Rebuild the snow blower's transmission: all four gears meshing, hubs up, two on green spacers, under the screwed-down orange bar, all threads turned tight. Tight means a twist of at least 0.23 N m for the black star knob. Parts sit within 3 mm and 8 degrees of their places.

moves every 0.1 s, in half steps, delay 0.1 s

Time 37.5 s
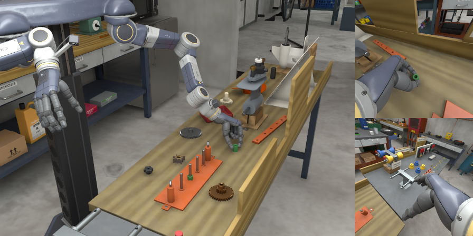C526 R426600465545588487488491401096t515488623i521606624m504606625r487607622l472604602e339572462 L551674550515588455405500468007t515469625i515438626m506457574r490460566l478461560e506598634

Ll500500498
hold
hold
L498482499
L497464497
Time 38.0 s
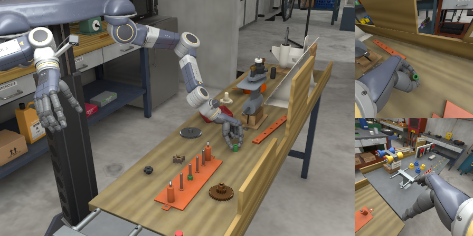C526 R426600465545588487488491401096t515488623i521606624m504606625r487607622l472604602e339572462 L551674550515588455405500468007t515469624i515438626m506456572r490460564l478461558e506598634

L486448487
L473436474500498500500e516472484
L460432457500496500500e522474465
L450438443500494500500e523488445
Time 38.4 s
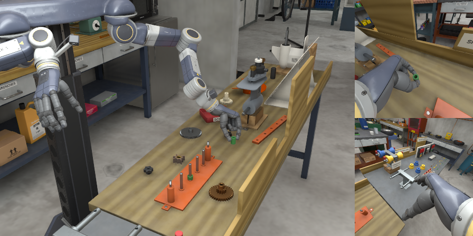C526 R426600465545588487488491401096t515488623i521606624m504606625r487607622l472604602e339572462 L547662545516588455406500467007t515469624i515438626m506456572r490460564l478461558e507593634

L442450434500494500500e522500431
L437464430500494500500e519508420
L434480428500494500500e514514410
L432490426500494500500e507520401
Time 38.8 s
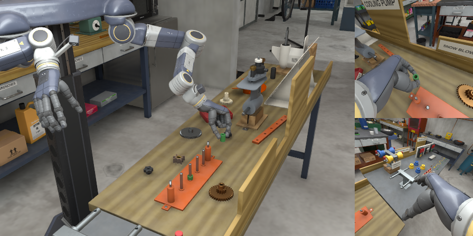C526 R426600465545588487488491401096t515488623i521606624m504606625r487607622l472604602e339572462 L535652530518588456407500462007t515469624i515438626m506456572r490460564l478461558e512592620

L433494424500494500500e499522398
L433498424500494500500e491520397
L432498426500494500500e483516397
L432498426500494500500e476514399
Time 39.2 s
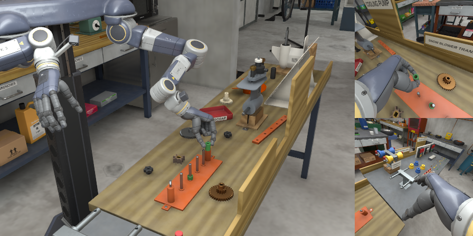C526 R426600465545588487488491401096t515488623i521606624m504606625r487607622l472604602e339572462 L520651513520588458409500458007t515469624i515438626m506456572r490460564l478461558e512596598

L432498426500496500500e467512400
L434496427498496499500e461508404
L440496435498496499500e460502414
L449500444500496500500
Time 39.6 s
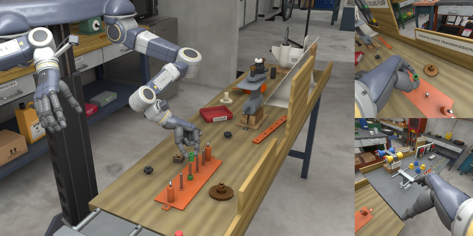C526 R426600465545588487488491401096t515488623i521606624m504606625r487607622l472604602e339572462 L505651496522588458411500454007t515469624i515438626m506456572r490460564l478461558e506599575

L466506463
L481512481498498499500
L492512493
L496510499
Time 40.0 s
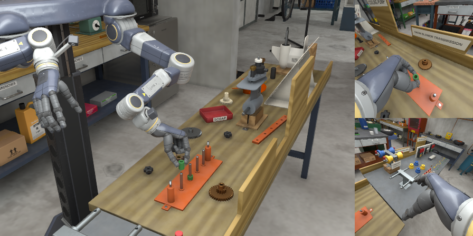C526 R426600465545588487488491401096t515488623i521606624m504606625r487607622l472604602e339572462 L499653489523588459412501452007t515469624i515438626m506456572r490460564l478461558e499600564

L499508502
L501504503
hold
L501500503
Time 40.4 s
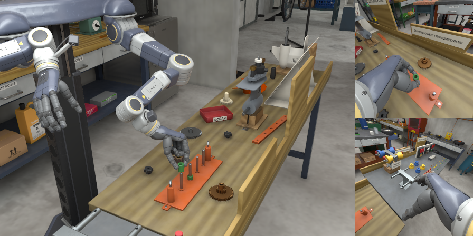C526 R426600465545588487488491401096t515488623i521606624m504606625r487607622l472604602e339572462 L499654488523588458412500452007t515469624i515438626m506456572r490460564l478461558e498601564

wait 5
L501500504
hold
hold
hold
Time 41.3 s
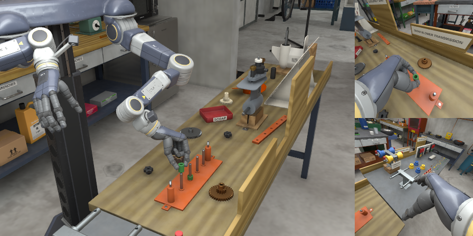C526 R426600465545588487488491401096t515488623i521606624m504606625r487607622l472604602e339572462 L499655488523588458412500452007t515469624i515438626m506456572r490460564l478461558e498601564

L499504502
L499510502
L499512502
L499512504
L499518504
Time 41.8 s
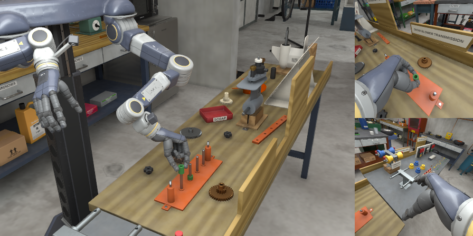C526 R426600465545588487488491401096t515488623i521606624m504606625r487607622l472604602e339572462 L499657488523588458412500452007t515469624i515438626m506456572r490460564l478461558e497602564

L501526503e495504496
L501534503
L499540502
L499542504
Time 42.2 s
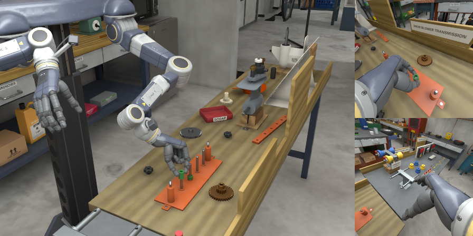C526 R426600465545588487488491401096t515488623i521606624m504606625r487607622l472604602e339572462 L499663488523588458412500452007t515469624i515438626m506456572r490460564l478461558e496604564

L499536504
L499526502
L501516503
hold
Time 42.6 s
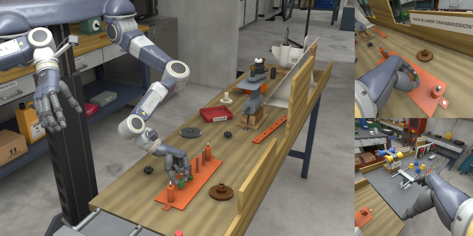C526 R426600465545588487488491401096t515488623i521606624m504606625r487607622l472604602e339572462 L499671488523588458412501452007t515469624i515438626m506456572r490460564l478461558e494608564

L499500502
L499500502
hold
hold
Le494516506
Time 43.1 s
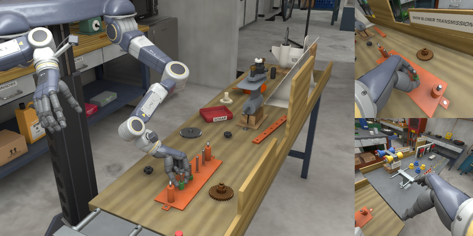C526 R426600465545588487488491401096t515488623i521606624m504606625r487607622l472604602e339572462 L499672488523588458412500452007t515469624i515438626m506456572r490460564l478461558e494608564

Le484538516
Le478548520
Le474548521
L499498502500500500500e470546519
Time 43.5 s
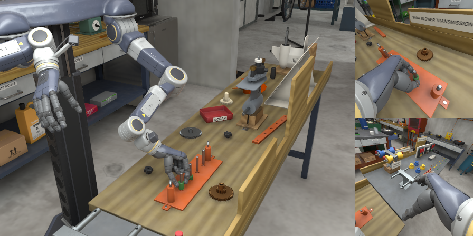C526 R426600465545588487488491401096t515488623i521606624m504606625r487607622l472604602e339572462 L499672488523588459412500452007t515469624i515438626m506456572r490460564l478461558e491615567

Le467542516
Le465540515
Le464538513
Le462534512
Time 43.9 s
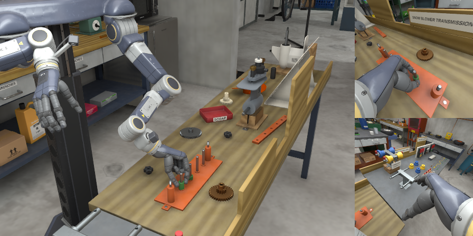C526 R426600465545588487488491401096t515488623i521606624m504606625r487607622l472604602e339572462 L499672488523588459412500452007t515469624i515438626m506456572r490460564l478461558e484625571

Le461530510
Le459528507
Le459526507
Le460522505
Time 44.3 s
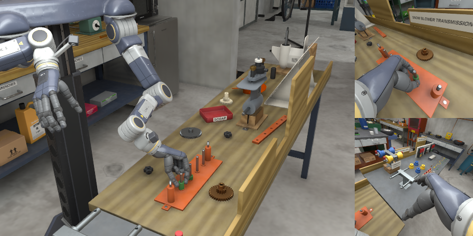C526 R426600465545588487488491401096t515488623i521606624m504606625r487607622l472604602e339572462 L499672488523588459412500452007t515469624i515438626m506456572r490460564l478461558e473633573

Le461520503
Le460518501
Le460516501
Le462512500
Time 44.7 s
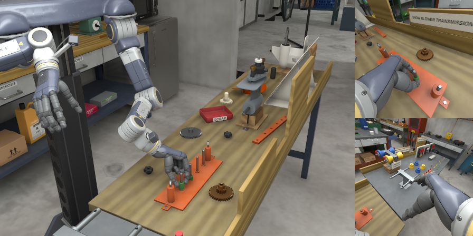C526 R426600465545588487488491401096t515488623i521606624m504606625r487607622l472604602e339572462 L499672488523588459412500452007t515469624i515438626m506456572r490460564l478461558e466637574

Le463510498
Lt499498500m500500499r500500499e463508498
Lt500499500i500501500
L501500504t500501500i500499500m500500501r500500501
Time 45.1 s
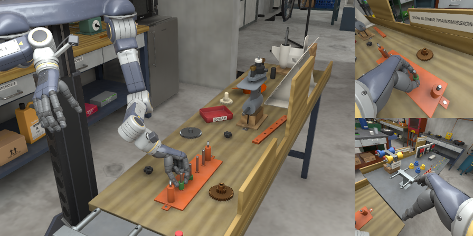C526 R426600465545588487488491401096t515488623i521606624m504606625r487607622l472604602e339572462 L499672488523588459412500452007t515470625i515438626m506456572r490460564l478461558e457639574

Lt500502500i500498500m500500501r500500501
Lt500503500i500497500
L499486502t500504500i499495500
L499466502t500508500i499491500l500500501
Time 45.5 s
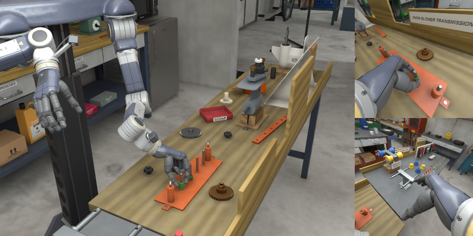C526 R426600465545588487488491401096t515488623i521606624m504606625r487607622l472604602e339572462 L499672489523588459412501452010t515472625i515436626m506456573r490460565l478461558e457639574

L499440502t500506500i500493500m500500501r500500501
L501422503l500500501
L507416517502504501500
L514424539505510504500l501500501
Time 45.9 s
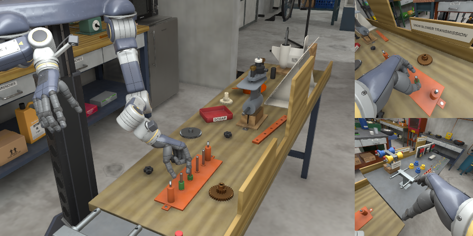C526 R426600465545588487488491401096t515488623i521606624m504606625r487607622l472604602e339572462 L499660489523588459412500452021t515478625i515428626m506456574r490460565l478461559e458638572

L524452565511518506500
L534482586515526505500
L539498596517530506500e486528565
L540502598517532506500
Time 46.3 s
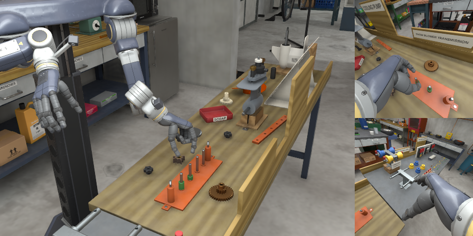C526 R426600465545588487488491401096t515488623i521606624m504606625r487607622l472604602e339572462 L503649502514592463407500464022t515479625i515428626m506456574r490460566l479461559e459641579

L538504600518532504500
L536504599518530502500
L536506597519530500500
L536506597519530500500
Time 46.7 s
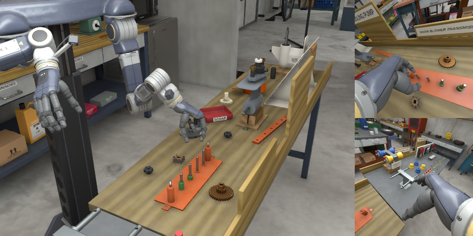C526 R426600465545588487488491401096t515488623i521606624m504606625r487607622l472604602e339572462 L512650524503596473401500488022t515479625i515428626m506456574r490460566l479461559e454646593

L536504597519530500500
L536504597520530498500
L536504599518532498500
L536504599518532496500
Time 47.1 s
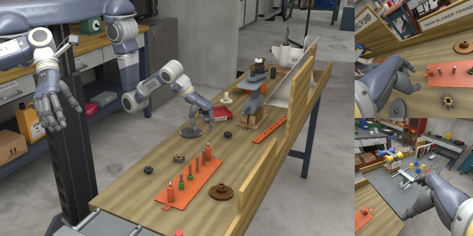C526 R426600465545588487488491401096t515488623i521606624m504606625r487607622l472604602e339572462 L520651546499599487401500511022t515479625i515428626m506456574r490460566l479461559e449647600

L534506598519530494500
L534506598519530494500
L534506598517530493500
L534506596517532493500
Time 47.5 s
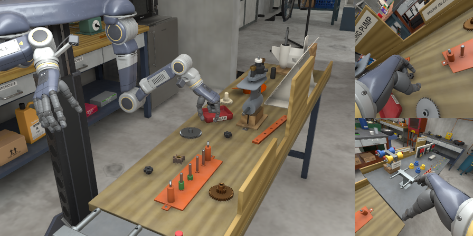C526 R426600465545588487488491401096t515488623i521606624m504606625r487607622l472604602e339572462 L528653568501600501406500534022t515479625i515428626m506456574r490460566l479461559e446647603

L534506598518532491500
L534504598517530489500
L534504598517530489500
L533506600515532488500
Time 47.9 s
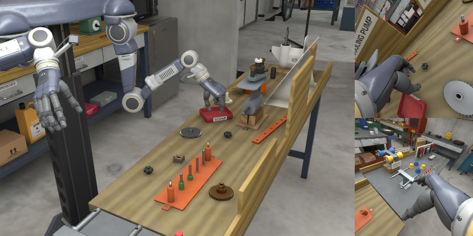C526 R426600465545588487488491401096t515488623i521606624m504606625r487607622l472604602e339572462 L536654590509599513416501555022t515479625i515428626m506456574r490460566l479461559e449647603

L533506600515532488500e533494514
L534506598515530488500e538492519
L539506596513530486500e546490520
L545506592512532485500
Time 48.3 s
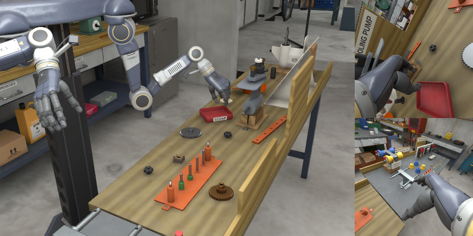C526 R426600465545588487488491401096t515488623i521606624m504606625r487607622l472604602e339572462 L544655613521596520432500573022t515479625i515428626m506456574r490460566l479461559e456646605

L553504586512532485500
L559504582512532483500
L567506576510532482500
L573506570508530482500
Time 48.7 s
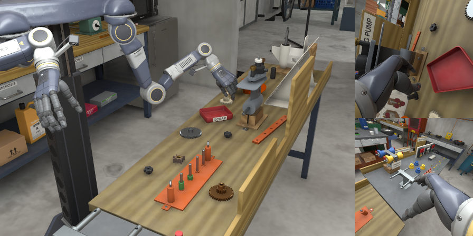C526 R426600465545588487488491401096t515488623i521606624m504606625r487607622l472604602e339572462 L556657632537591520452500588022t515479625i515428626m506456574r490460566l479461559e469642612

L577504565507530481500
L578506561507530481500
L572506554506526483500
L558506545505522487500
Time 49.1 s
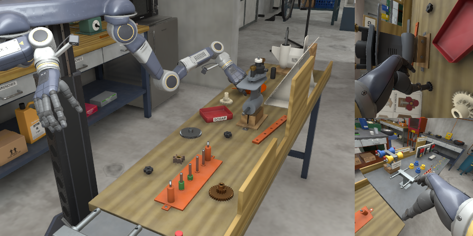C526 R426600465545588487488491401096t515488623i521606624m504606625r487607622l472604602e339572462 L574658647553583514473501596022t515479625i515428626m506456574r490460566l479461559e484631623

L537510528503516491500
L515514512
L503512503501502498500
L500506500
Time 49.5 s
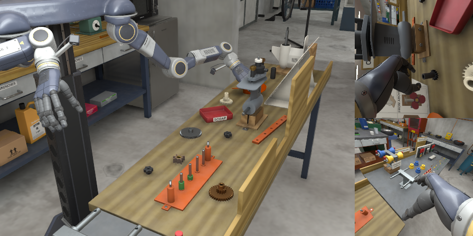C526 R426600465545588487488491401096t515488623i521606624m504606625r487607622l472604602e339572462 L584660654560579509485500599022t515479625i515428626m506456574r490460566l479461559e492621631

hold
L498500499
hold
hold
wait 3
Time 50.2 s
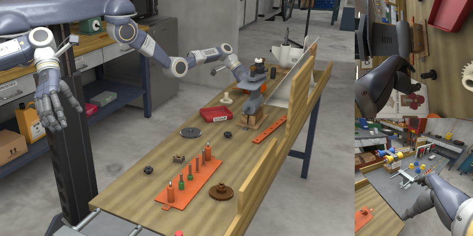C526 R426600465545588487488491401096t515488623i521606624m504606625r487607622l472604602e339572462 L584661654561579509486500599022t515479625i515428626m506456574r490460566l479461559e492621632

L496498499
hold
L496498499
hold
hold
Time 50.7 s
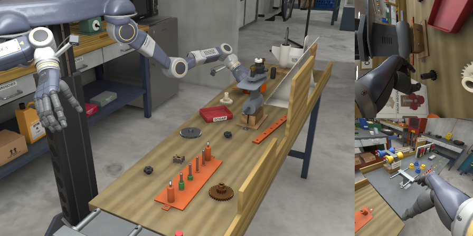C526 R426600465545588487488491401096t515488623i521606624m504606625r487607622l472604602e339572462 L584661653561579509485500599022t515479625i515428626m506456574r490460566l479461559e492621631

L497512501
L499526504
L499530502
L499524502
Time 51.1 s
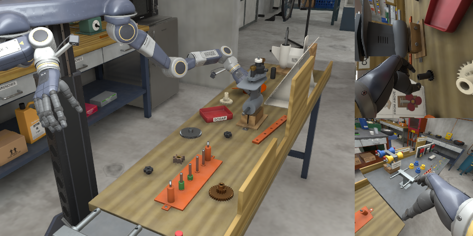C526 R426600465545588487488491401096t515488623i521606624m504606625r487607622l472604602e339572462 L584665654561579509486500599022t515479625i515428626m506456574r490460566l479461559e492621632

L497514501
hold
hold
hold
Lt500494500i500506500
